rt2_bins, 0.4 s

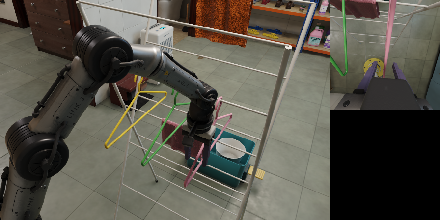R 439 -169 917, 8 0 -100, 0 -100 0, 45. Camera -97 -366 1498, 70 41 -58, 52 -86 3

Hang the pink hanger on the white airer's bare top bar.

0 129 128 113 128 128 128 112
